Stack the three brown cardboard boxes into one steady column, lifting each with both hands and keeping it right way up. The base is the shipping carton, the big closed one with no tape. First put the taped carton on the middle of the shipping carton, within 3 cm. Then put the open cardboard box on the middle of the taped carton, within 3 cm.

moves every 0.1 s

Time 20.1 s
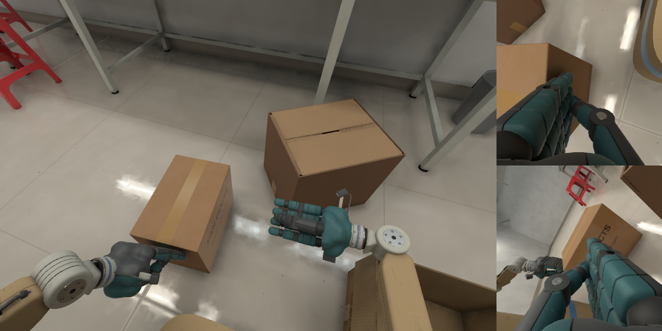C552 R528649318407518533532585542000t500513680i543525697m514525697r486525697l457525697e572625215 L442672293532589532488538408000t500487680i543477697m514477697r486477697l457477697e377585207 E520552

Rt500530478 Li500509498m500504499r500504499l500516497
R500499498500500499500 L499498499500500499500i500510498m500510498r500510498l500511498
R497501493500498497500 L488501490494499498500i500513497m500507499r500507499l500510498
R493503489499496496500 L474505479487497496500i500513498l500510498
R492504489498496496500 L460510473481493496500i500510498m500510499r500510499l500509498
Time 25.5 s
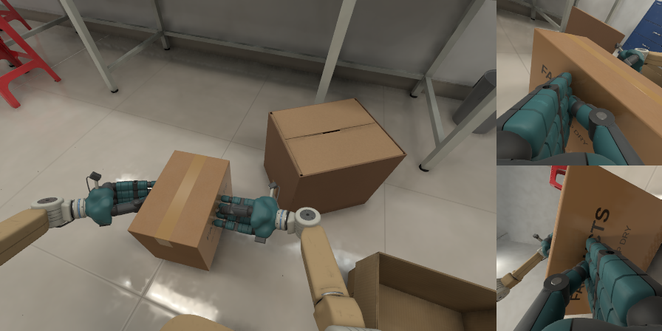C553 R485669333407523528529594519000t500512680i543523697m514523697r486523697l457523697e549617239 L421670342589532533544460420000t500486679i543475697m514475697r486475697l457475697e379594258 E520552

R498438519503498510500i500471492l500472492 L523442516500509493500m500509499r500509499
R498439520503498510500i500470491l500470491 L523443517500508493500i500534490m500509499r500509499l500534490
R498439520503499510500i500471492l500471492 L524443517501508494500i500535490l500535489
R498438521i500469491l500470491 L524442517501508494500i500536489m500509499r500509499l500536489
R496437520i500466489l500469491 L523441516500508494500i500537488m500509499r500509499l500537488
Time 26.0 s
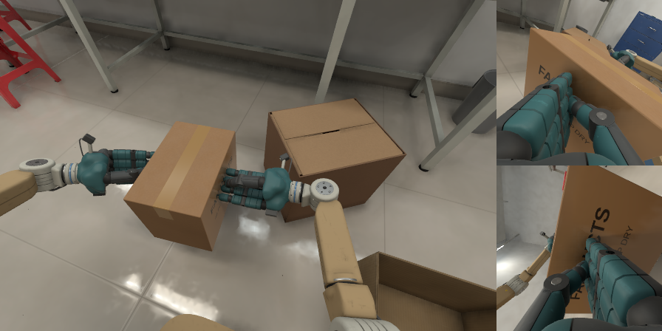C553 R492640344405517527522595520000t500512680i543523697m514523697r486523697l457523697e552616243 L427640354592529525536457417000t500486679i543476697m514476697r486476697l457476697e371580265 E520552

R495436519503500506500i500465489l500467490 L522441515500508494500i500539488m500509499r500509499l500539487
R495436518t500530477i500466489l500466490 L522441514501507494500i500540487l500540487
R496437518503501505500i500465489m500491499r500491499l500465489 L524442513501507494500i500541486m500509499r500509499l500541486
R500438518502501504500i500464489m500492499r500492499l500464489 L528443513501507495500i500541486m500509499r500509499l500541486
R504439518502501505500i500464488l500464488 L532444513501507495500i500542486m500510499r500510499l500542485
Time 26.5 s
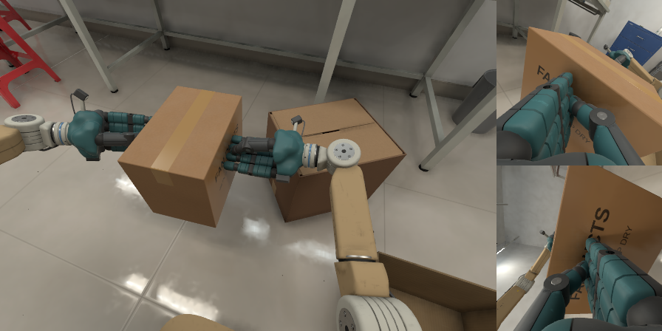C553 R498612352406520528525595519000t500512680i543523697m514523697r486523697l457523697e557612251 L432613364594526520530456415000t500487679i543477697m514477697r486477697l457477697e367563273 E520552

R509442518503502505500i500461487l500463488 L537446513i500543485l500543485
R513445517i500462488 L541448513500506496500i500544485l500544484
R517448517503502506500i500462487m500491499r500491499l500462487 L545451512501507496500i500544484l500545484
R521451517i500461487l500461487 L548453512501507496500i500545484
R524456516503501507500 L552458511l500546483
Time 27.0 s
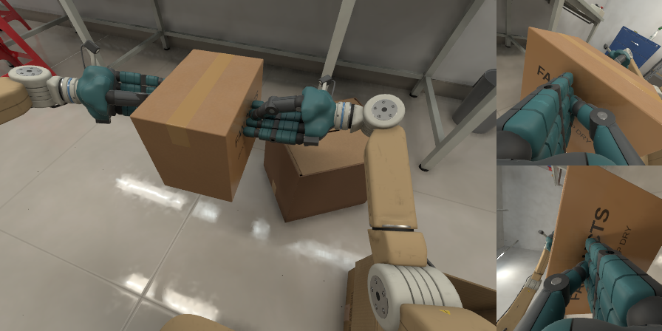C553 R513589361407521531528594518000t500512680i543522697m514522697r486522697l457522697e571603262 L448591375595526516527456414000t500488680i543478697m514478697r486478697l457479697e369556283 E520552

R527459516503502507500i500460486l500460487 L555461510501506496500i500546483
R530464515503502507500i500459486l500460486 L559466509m500508499r500508499l500546483
R533468514503502507500l500459486 L561471509501506497500
R535475513503502507500i500459486 L563478508i500547483l500547483
R536481512503503506500i500458485l500458486 L565484507501505497500i500547482l500547482
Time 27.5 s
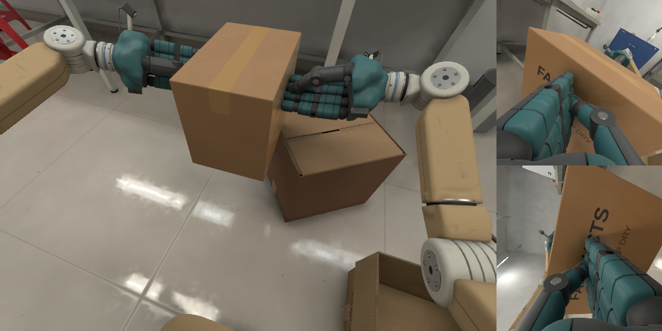C553 R534577367408520534527595517000t500512680i543522697m514522697r486522697l457522697e589591267 L469578384596526513524456414000t500488680i543479697m514479697r486479697l457479697e382567297 E520552

R536486511503503505500l500458485 L566489507501505497500i500548482m500507499r500507499l500548482
R536489510503504504500t500531477i500458485m500494499r500494499 L566492507501505497500i500549481m500506499r500506499l500549481
R536491510502504503500i500457485m500492499r500492499l500458485 L566494507501505497500i500550481l500550481
R536492510502505502500l500457485 L567495506501505498500i500550480l500550480
R535491509501505500500i500456484 L566494506501505498500
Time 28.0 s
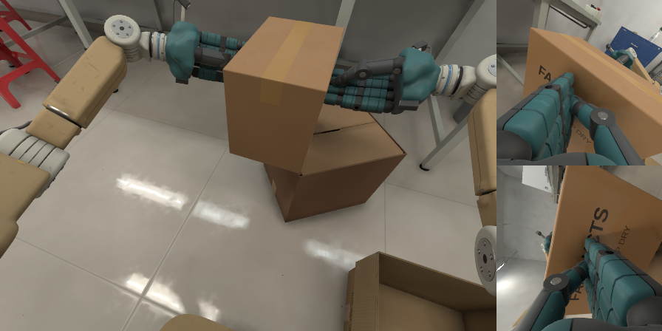C553 R563576372412523541531594514000t500511681i543521697m514521697r486521697l457521697e602581266 L500577392595528511523457413000t500488680i543479697m514479697r486479697l457479697e407580310 E520552

R534491509501506499500m500494499r500494499l500457484 L566494506501505498500i500550480l500550480
R533490510500506498500l500455483 L566495507501505498500i500551480m500506499r500506499l500551480
R533492510499507496500i500456484 L567495506501505498500
R532493510499507495500i500455484l500454483 L566497507501505498500i500551479
R530497509498507495500l500454482 L565499506501505499500i500550480m500507499r500507499l500550480
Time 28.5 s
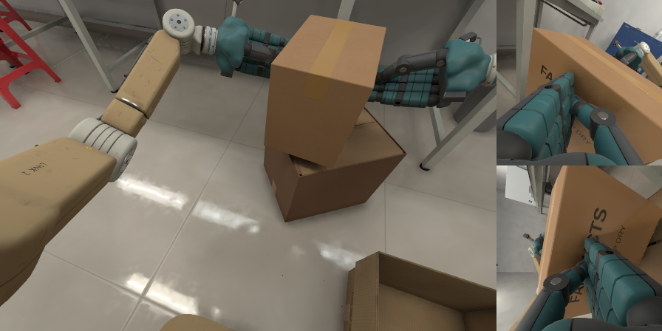C553 R588576376421537549545589505000t500511681i543521697m514521697r486521697l457521697e611570267 L528579400595529508520458411000t500489680i543480697m514480697r486480697l457480697e435581320 E520552

R525500509498507495500i500455483 L559502504i500550480m500507499r500507499l500550480
R518501508499506495500l500453482 L551503501501504498500t500471479i500551480l500551480
R509501507500504497500i500454483 L541503498501504498500
R501500506500503498500l500454483 L532501495m500506499r500506499l500551480
R493497505 L522498492i500553478m500504499r500504499l500552478
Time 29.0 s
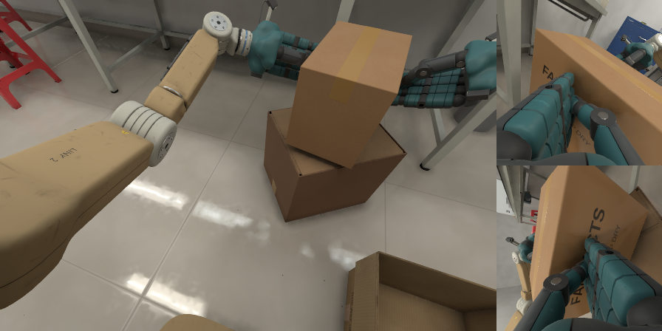C553 R603581378432550554556583493000t500511681i543521697m514521697r486521697l457521697e613564268 L546585406595532506519460410000t500489680i543480697m514479697r486479697l457480697e454575324 E520552

Ri500453483
Ri500453482l500453483 Ll500552478
Li500553478l500553478
Lm500503500r500503500
R486493504i500452482l500453482 L512493490i500554477l500554477
